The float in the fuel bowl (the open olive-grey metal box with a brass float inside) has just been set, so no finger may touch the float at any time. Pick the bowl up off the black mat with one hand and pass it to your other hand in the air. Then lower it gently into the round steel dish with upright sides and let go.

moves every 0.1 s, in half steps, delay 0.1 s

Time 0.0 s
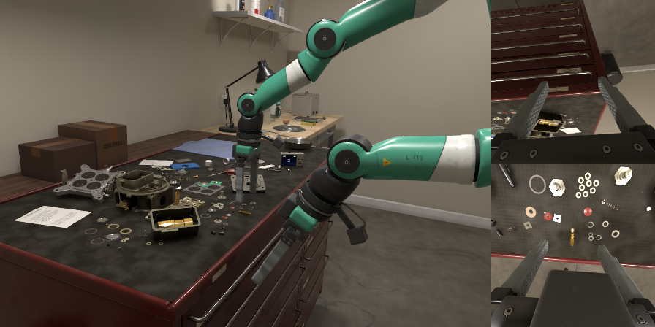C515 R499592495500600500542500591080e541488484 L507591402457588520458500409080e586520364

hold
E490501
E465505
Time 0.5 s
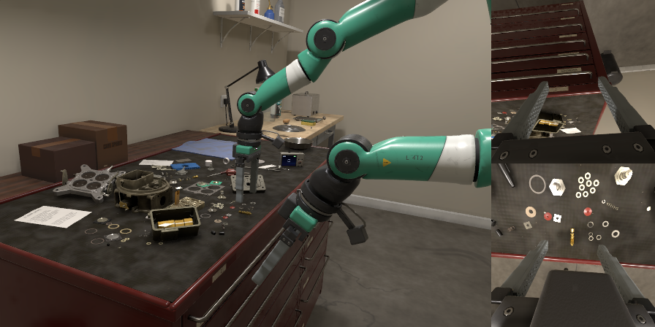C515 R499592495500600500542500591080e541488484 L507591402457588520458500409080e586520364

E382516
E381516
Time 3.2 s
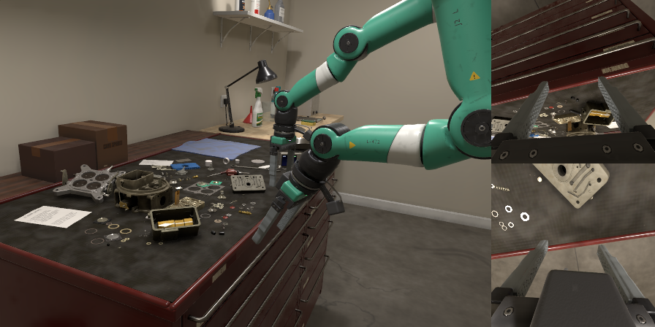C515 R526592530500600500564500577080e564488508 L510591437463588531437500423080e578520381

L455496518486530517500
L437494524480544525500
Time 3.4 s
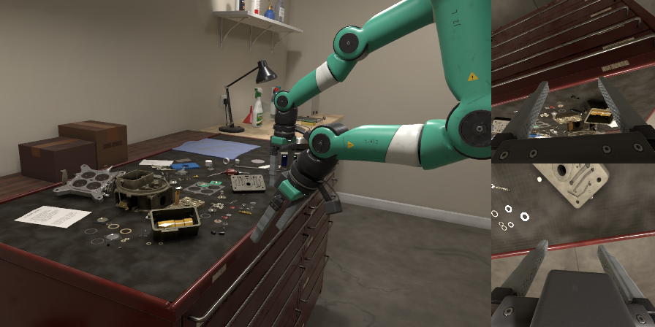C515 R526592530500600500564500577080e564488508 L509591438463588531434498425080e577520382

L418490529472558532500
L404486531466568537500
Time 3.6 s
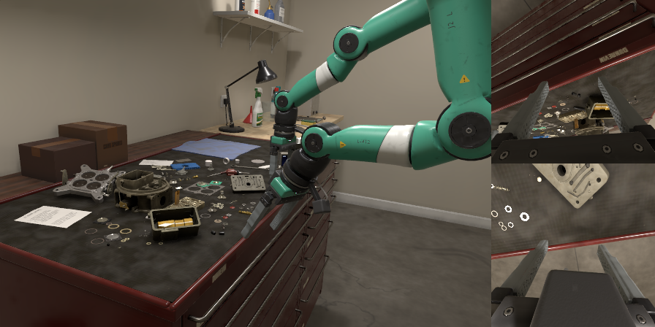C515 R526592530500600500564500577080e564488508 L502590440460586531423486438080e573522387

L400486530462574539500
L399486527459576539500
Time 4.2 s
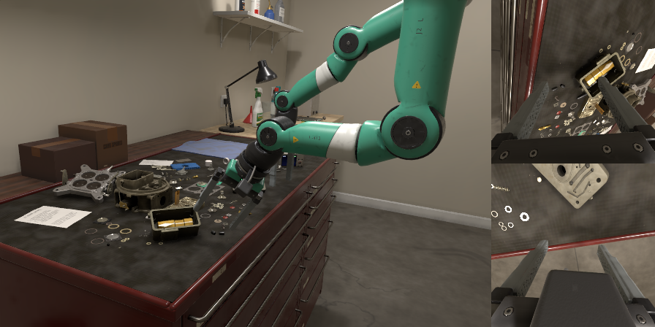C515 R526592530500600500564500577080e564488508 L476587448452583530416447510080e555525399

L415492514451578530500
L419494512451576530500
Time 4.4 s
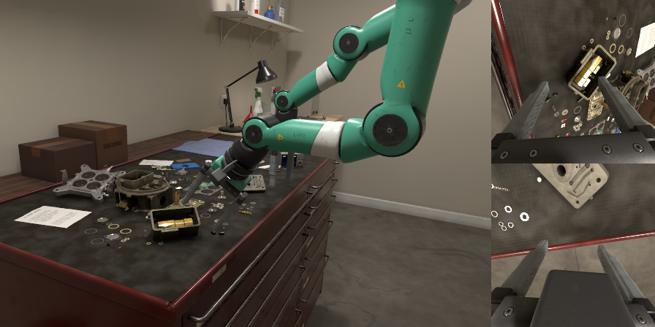C515 R526592530500600500564500577080e564488508 L470586448451582529423444531080e552525401

L431496509455570528500
L441498507459562523500
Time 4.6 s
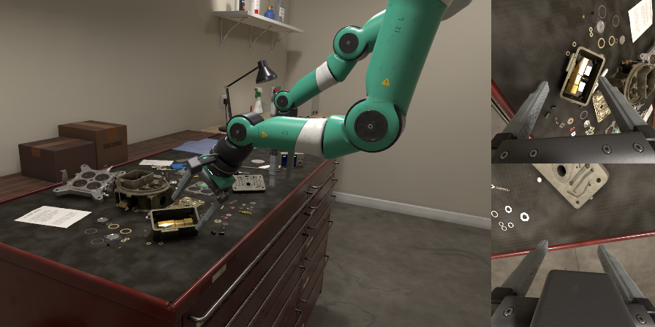C515 R526592530500600500564500577080e564488508 L463586450451582529439444556080e546524404

L456498504469546516500
L472498503478532511500
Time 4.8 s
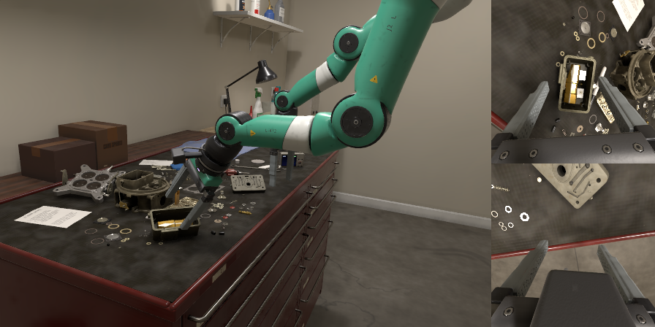C515 R526592530500600500564500577080e564488508 L457586450450582528456448573080e541523406

L486498502
hold
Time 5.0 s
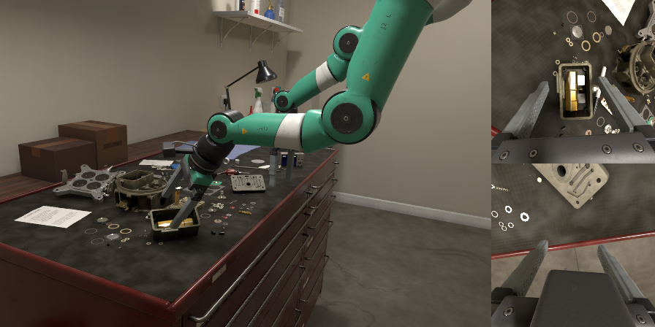C515 R526592530500600500564500577080e564488508 L454586451450582527468453583080e538522408

hold
hold
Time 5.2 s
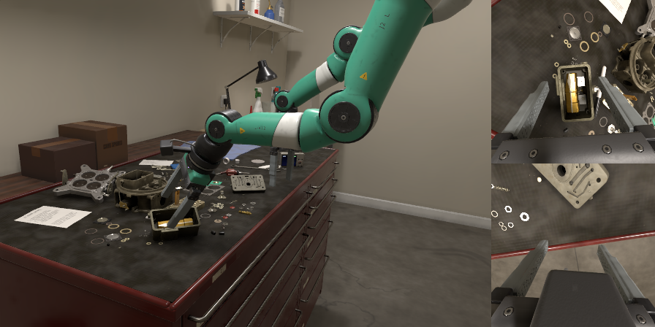C515 R526592530500600500564500577080e564488508 L453585451450582527469454583080e537522408

L498510503501502496500
L495522509500506490500
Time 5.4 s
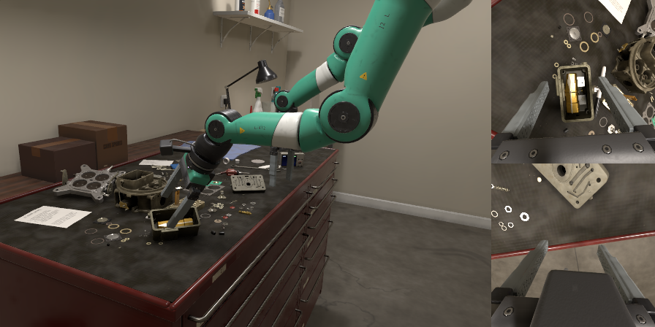C515 R526592530500600500564500577080e564488508 L453585451450582527469454583080e537522408

L490536515505510481500
L488544518506514474500
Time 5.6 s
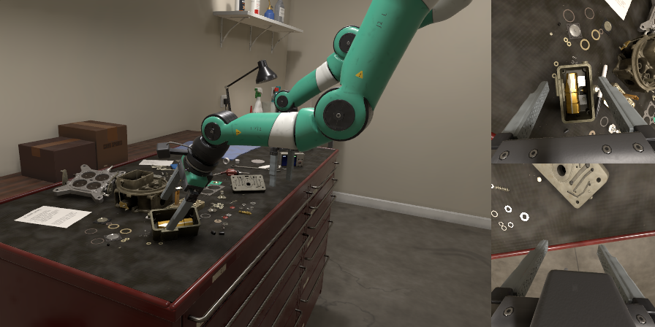C515 R526592530500600500564500577080e564488508 L453588452454584528470455584080e535521409

L486544517507514472500
L489538514507512475500
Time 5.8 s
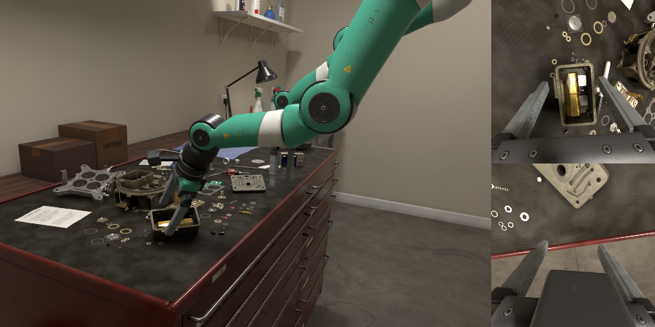C515 R526592530500600500564500577080e564488508 L451592453462587532470456584080e529519411

L494526511505510481500
L498516506503506487460
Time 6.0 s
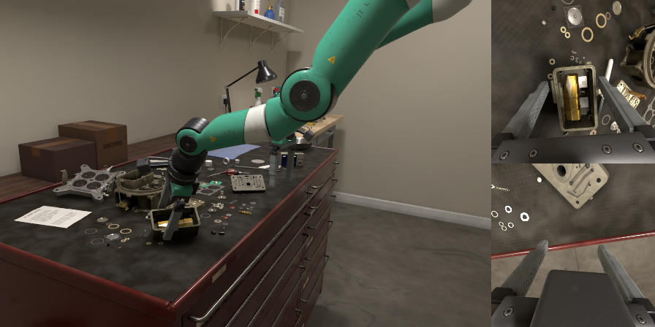C515 R526592530500600500564500577080e564488508 L450595455470588535469456584080e521514413

L500508503501502493460
L500506500500500497460
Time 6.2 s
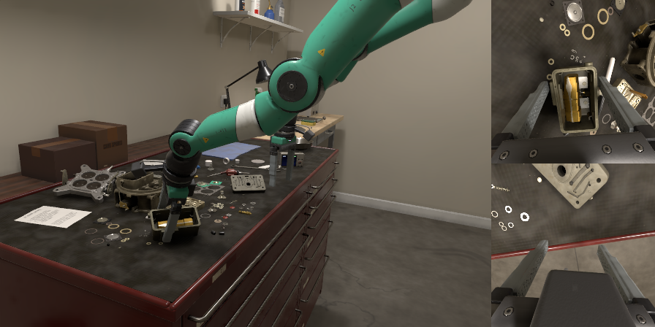C515 R526592530500600500564500577080e564488508 L450597455474589537469456585080e516511414

L500502500500500500460
L500502500500500500490
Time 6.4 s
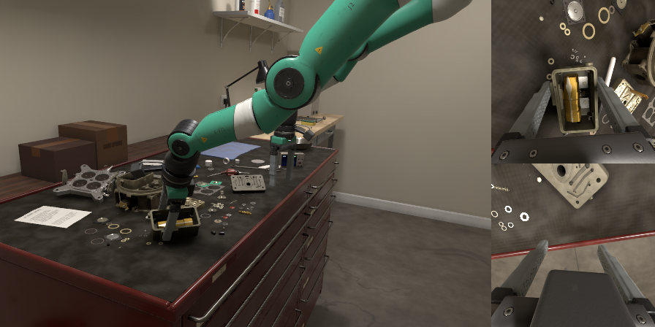C515 R526592530500600500564500577080e564488508 L450597455474589537469456585069e515510414

L500502500500500500490
L500502500500500500490
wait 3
R473492514505500509500 L499500502500500503500
R449486529511500519500 L499498502
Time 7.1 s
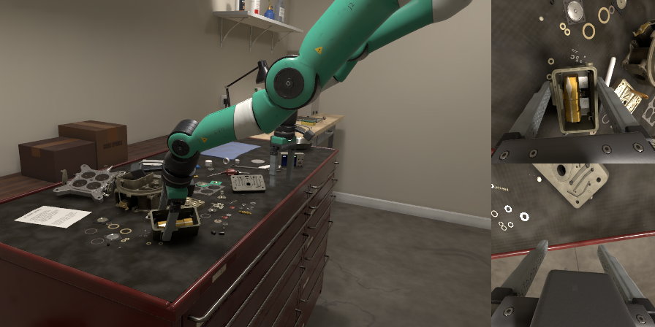C515 R526592530500600500564500577080e564488508 L450597455474589537469456585068e515510414

R431480539514500524500 L496496502502500504500
R437482534513498523500e522540485 L495488503502500507500
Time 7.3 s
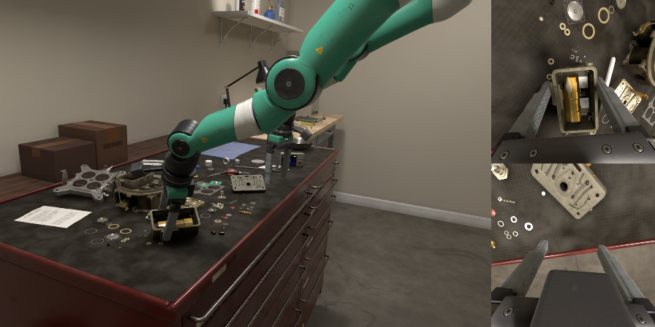C515 R521590533493600504564501577080e564488508 L450597455474589537469456585068e515510414

R454490520512492517500 L489472507506500512500
R463496504510484513500 L492454514510500516500
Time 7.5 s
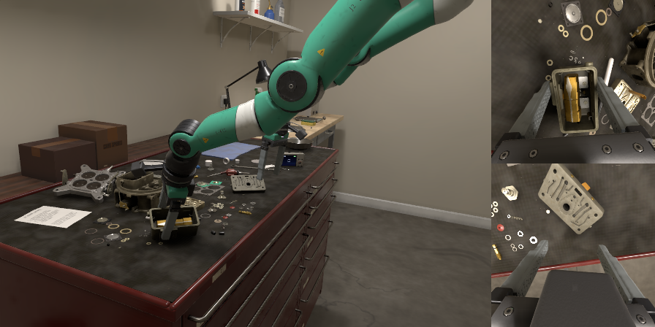C515 R515589536487599508563503578080e566491507 L449596456472588537470455584068e516511414

R462500493513474513500 L490434525515500517500
R456498488516464515500 L492424545518500516500
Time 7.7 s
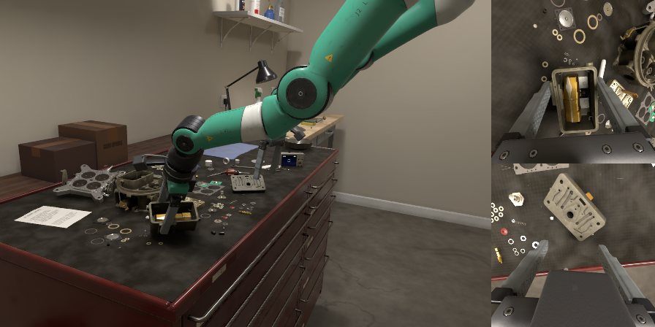C515 R512589536481598510557502582080e567495505 L449590458466585541473450582068e522515412

R451494484522456517500 L497424569519502515500
R451488481525452520500 L506432589517502511500
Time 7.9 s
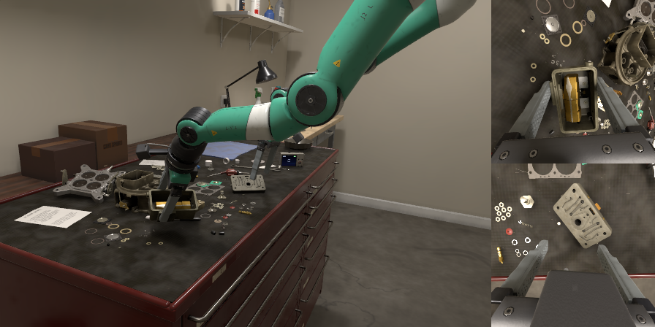C515 R507588534475596513545499589080e570499502 L448583463462581545476444580068e525517412

R457482481529452521500 L516442605516504505500
R462476480532452520500 L527456614513506500500
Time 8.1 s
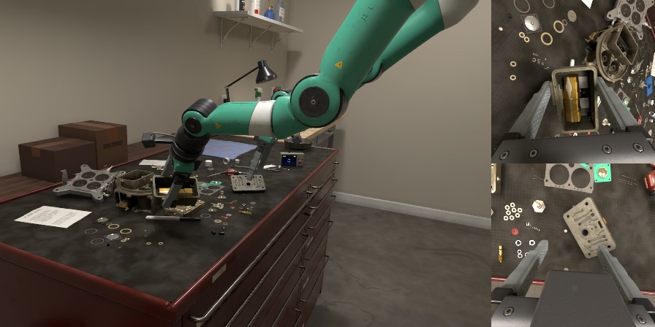C515 R504587533469594516535496594080e571501500 L449579469461578548478441578068e526517413

R468470482533452519500 L538470619508508496500
R471462479533454519500 L548486620503508492500
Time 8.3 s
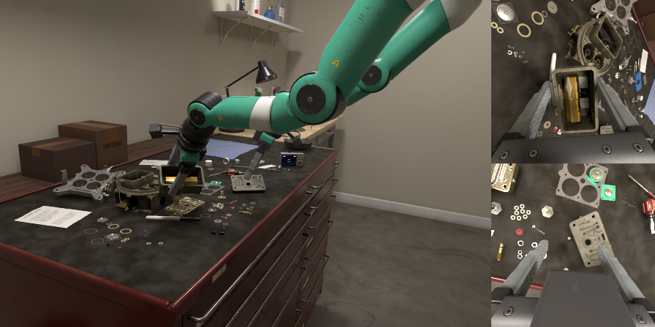C515 R501585531461590520522488597080e576507496 L451575479462577551479439576068e526516416

R472454478535456517500 L552494618501508493500
R471448472536456519500 L555500615498506493500
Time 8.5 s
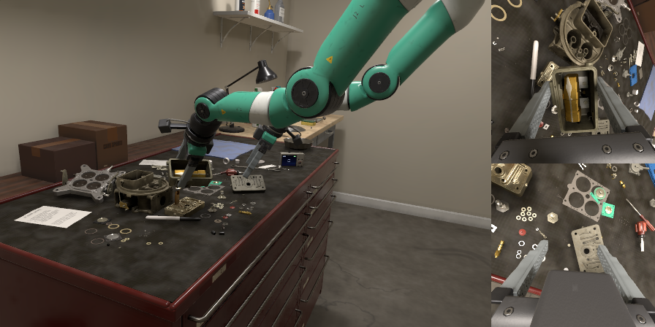C515 R499581530453585523509479597080e580511493 L456575490465578552480439577068e525514421

R469442468536456519500 L554504612495504493500
R469440465536458519500 L552502605494502495500
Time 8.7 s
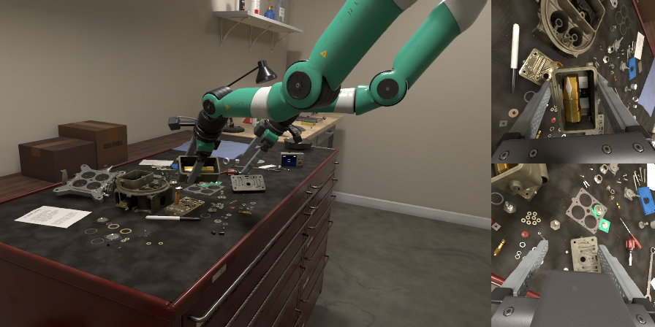C515 R495575526443578526494465594080e586515489 L461575503468579552479441578068e524509430

R464440461533462519500 L543496593
R462450465530468516500 L533492575497500498500
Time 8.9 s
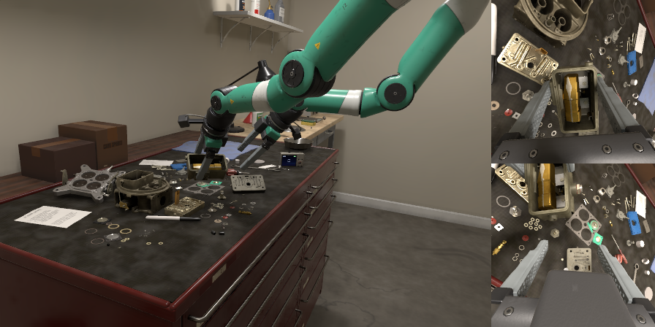C515 R493571524438574526487457589080e588516488 L465575510468580550479442579068e523507434

R461466472523476513500 L520490552498498499500
R467482484515482510500 L512490530
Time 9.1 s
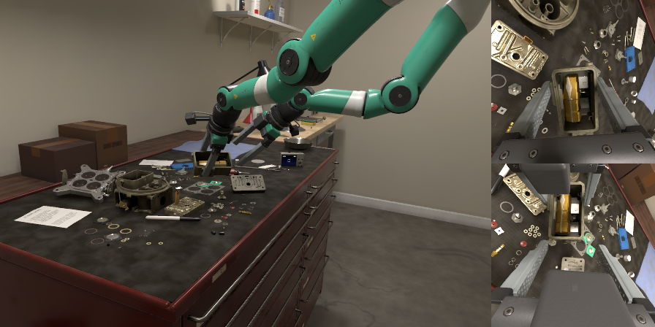C515 R489566520431567527480447582080e589518485 L468575517469581549478443580068e522499443

R475496493 L506494515
R484502500
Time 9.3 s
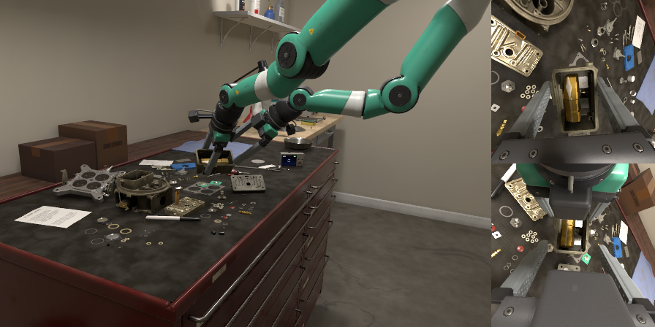C515 R487566519429565526478444580080e588517485 L469574519468581549478444580068e522498445

R492504501
hold
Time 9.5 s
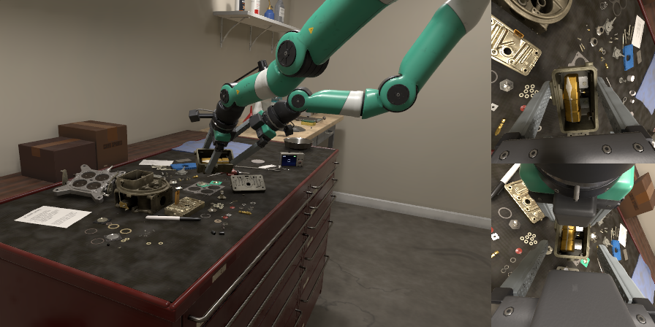C515 R486566519428565526478444580080e588517485 L469574519468581549478444580068e522498445

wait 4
L497500500
hold
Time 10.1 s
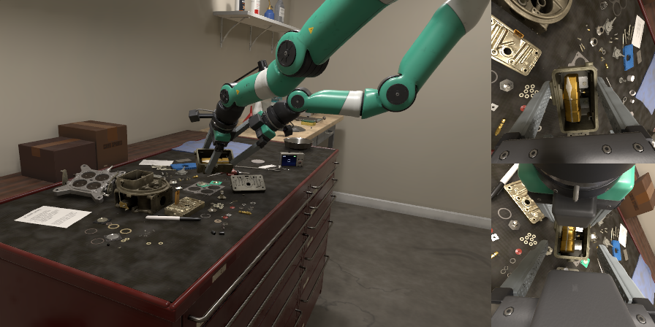C515 R486566519428565526478444580080e587517486 L469574519468581549478444580068e522497445

hold
hold
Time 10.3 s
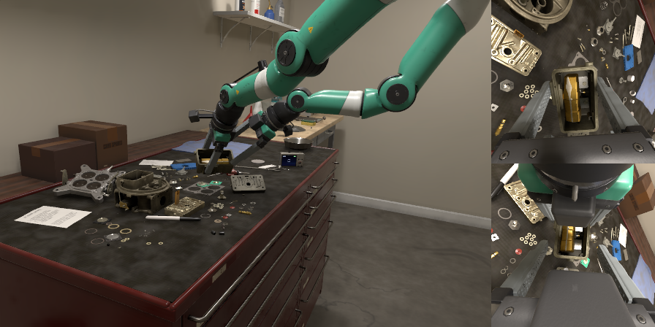C515 R486566519428565526478444580080e587517486 L468574519468581549478444580068e521497445

hold
B500498501
B501493502
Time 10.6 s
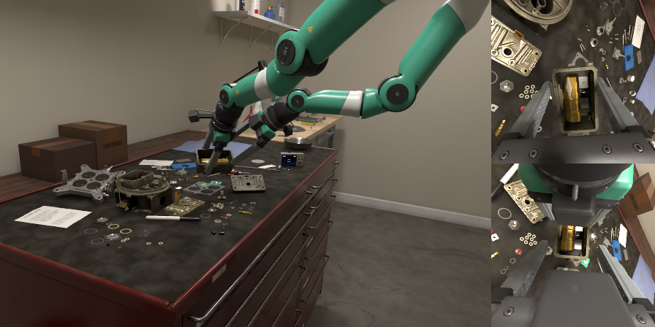C515 R486566519428565526478444580080e587517486 L468574519468581549478444580068e521497445

B502486503
B502479504
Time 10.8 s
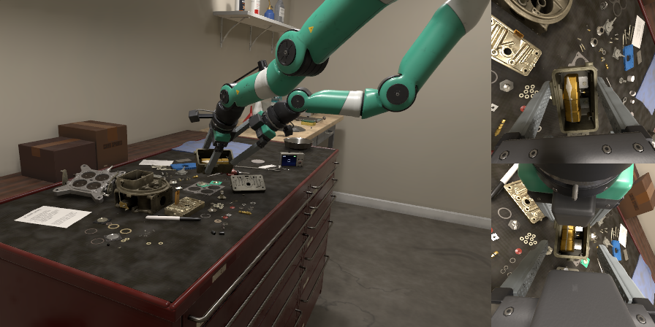C515 R486566520428565525478444580080e588517487 L469574519468581549478444580068e522497446

B502473506
B503468507
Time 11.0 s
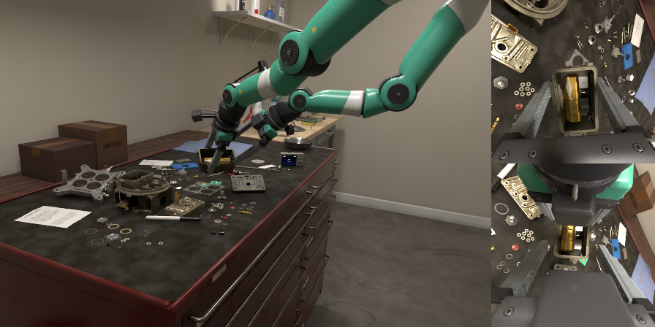C515 R488566523428565525477444580080e590517490 L470574522468581549477444579068e524497449

B504463508
B505458510
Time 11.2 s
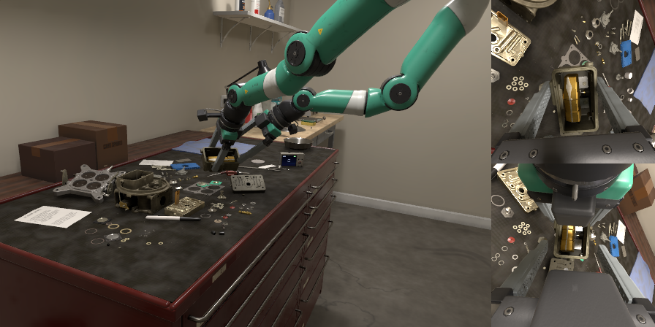C515 R491566527428565524476444579080e593517496 L474574526467581548477444579068e528497454

B506453511
B506448511
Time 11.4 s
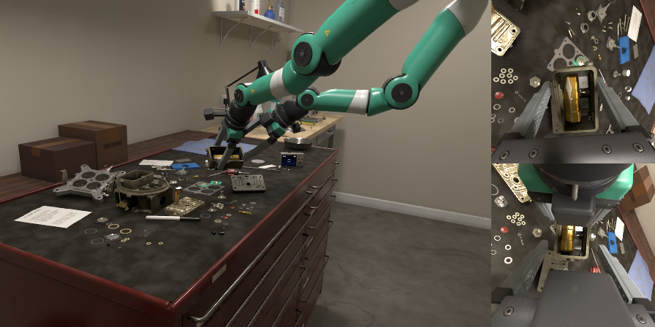C515 R495566535427565523475444579080e600517508 L478574534467581548475444579068e535497465

B506444512
B507441514
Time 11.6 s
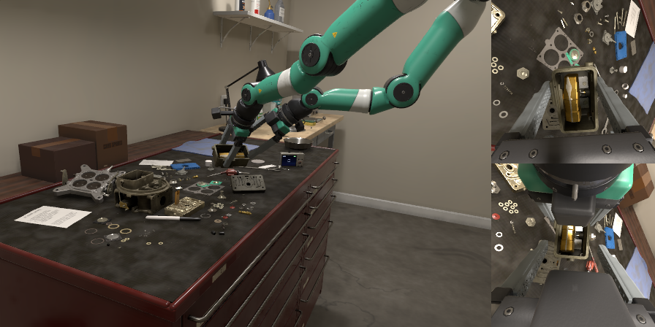C515 R499566541427565522474444579080e602517513 L482574540466581547474444578068e538497469

L499498501501500501500 B507438514
B507434515
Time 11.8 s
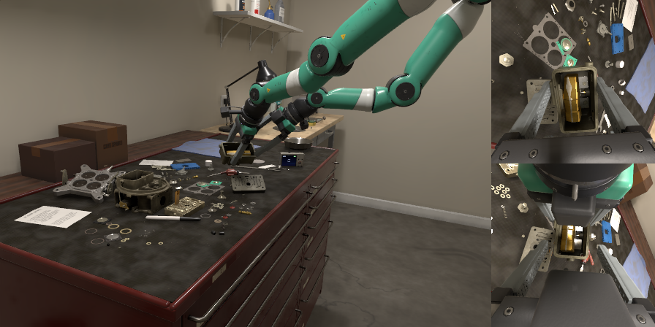C515 R504566550427565521472444578080e608517524 L487574548465581546472444578068e545497479

B508431515
B509430516
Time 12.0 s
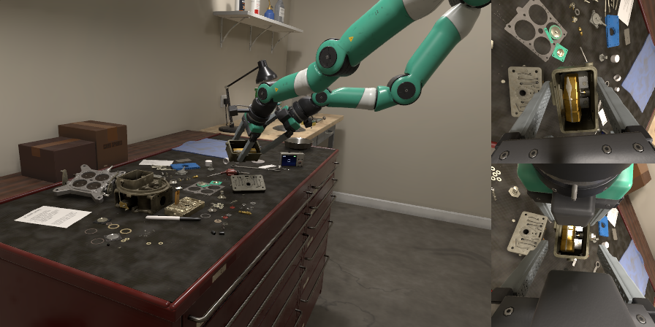C515 R509566560426565519471444577080e614517536 L492574558464581546471443577068e552498490

B509429516
B508428516
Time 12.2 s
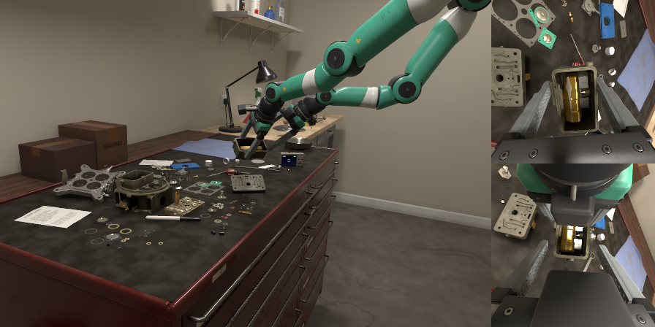C515 R516566574426565517468444576080e622517557 L499574572462581545469443576068e562498508

B508427516
B508427517
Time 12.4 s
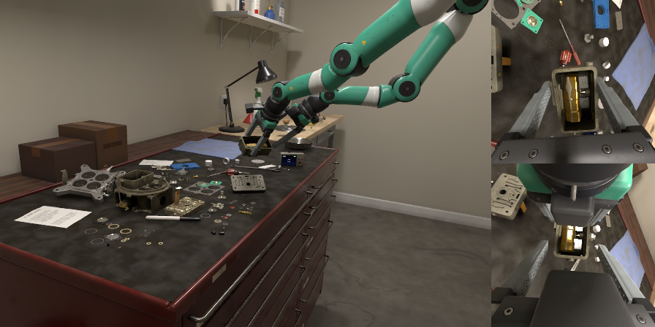C515 R520566583425565515467444576080e625517564 L503574580461581544467443576068e566498514

B509427517
B509428516
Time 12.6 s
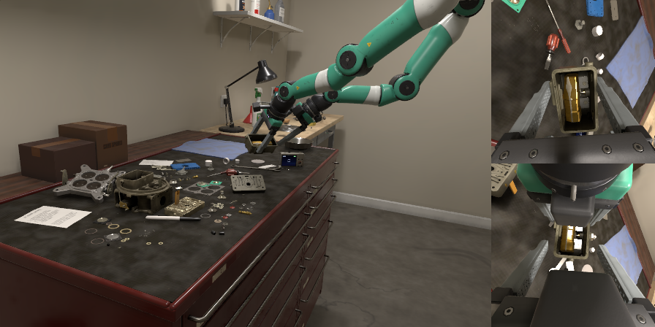C515 R525566595425565513465444575080e631517578 L508574591460581543466443575068e573498527

B508430515
B507432515
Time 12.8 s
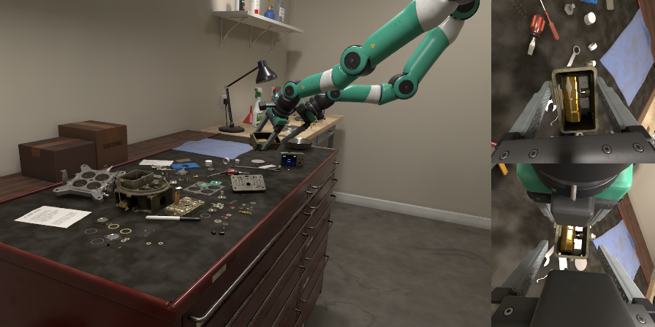C515 R531566609425565511463444574080e639517600 L514574605459581542463443574068e582498546

B507435515
B507438514
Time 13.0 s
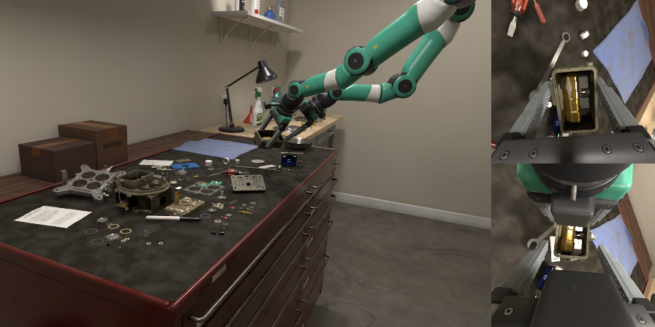C515 R534566617424565510461444573080e641517606 L517574613458581541462443573068e585498552

B507442513
B507445512
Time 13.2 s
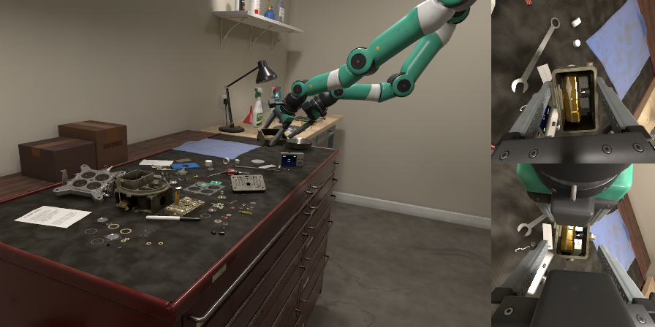C515 R538566628424565508460444572080e645517619 L521574623457581540460443572068e590498564

B506449511
B505454510
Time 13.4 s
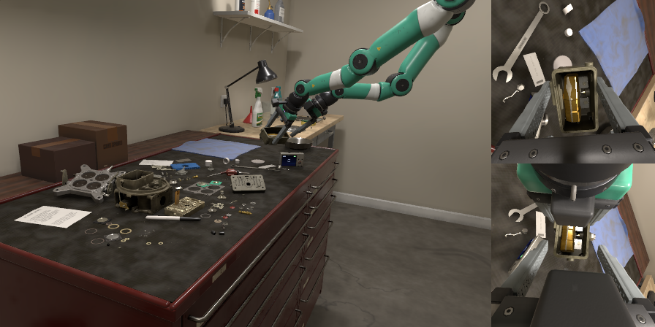C515 R541566639424565506458444571080e649517635 L525574634456581539459443571068e596498579

B504459510
B504464508
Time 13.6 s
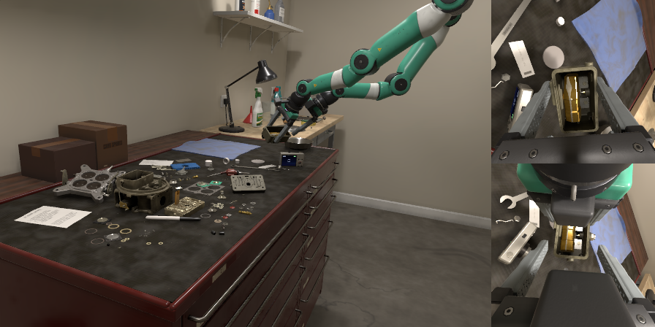C515 R543566645424565506457444571080e650517640 L527574640456581539458443571068e598498583

B503470507
B503476506
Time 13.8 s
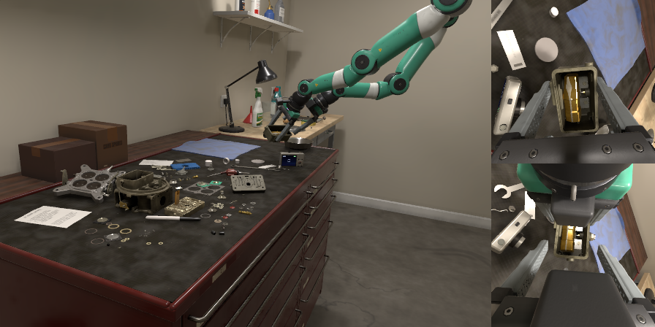C515 R545566651424565505456444570080e652517647 L529574646456581538457443570068e601498590

B502481504
B501487502
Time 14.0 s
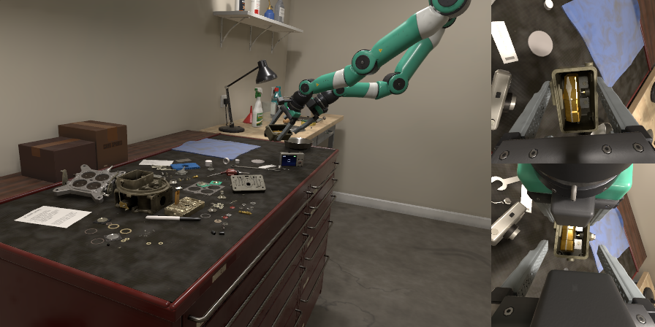C515 R546566655424565504456444570080e653517653 L530574650455581538456443570068e602498594

B501493501
hold
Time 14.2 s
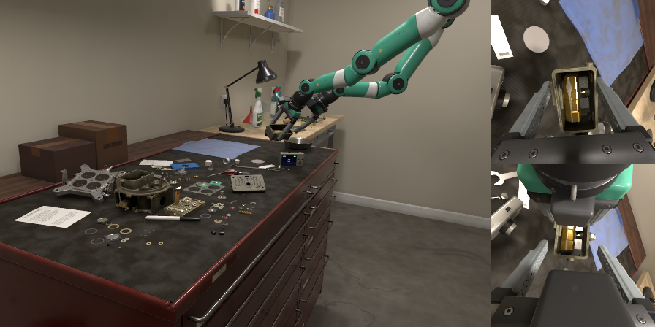C515 R547566658424565504456444570080e654517656 L531574653455581538456443570068e603498597

hold
hold
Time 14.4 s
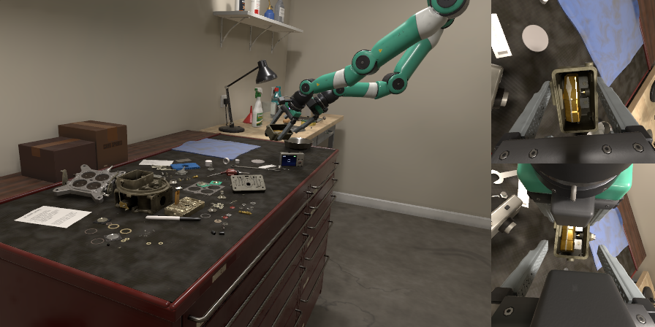C515 R547566658424565503455444570080e654517656 L530574653455581538456443570068e603498598

hold
R496504501 L500498500
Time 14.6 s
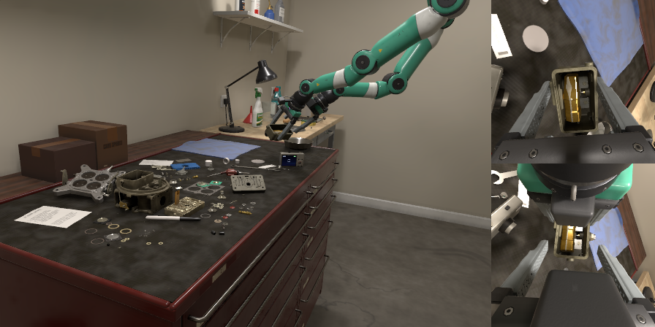C515 R547566658424565503455444570080e654517656 L531574653455581538456443570068e603498598

R488512501
R476522500499498503500
